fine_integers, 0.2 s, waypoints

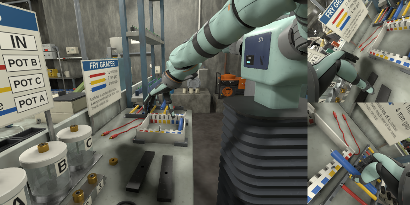R 457 -178 980, -24 4 -97, 96 -16 -24, 14, tips 12 26 105, 18 52 106, 3 53 106. L 473 185 1044, 0 0 -100, -88 48 0, 81, tips 13 10 103, 18 -89 104, 3 -90 105. Base. Camera 460 731 1229, 6 -96 -26, -100 -5 -4
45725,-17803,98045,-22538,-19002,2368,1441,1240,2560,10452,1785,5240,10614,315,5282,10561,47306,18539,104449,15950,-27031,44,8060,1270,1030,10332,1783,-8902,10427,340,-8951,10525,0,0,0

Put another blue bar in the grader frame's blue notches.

44263,-12962,98144,-21787,-18516,3259,0,1315,3318,10270,1755,4704,10473,329,4960,10450,47272,18546,104469,15949,-27036,53,8060,1269,1030,10332,1784,-8902,10427,339,-8951,10525,3,-7,1
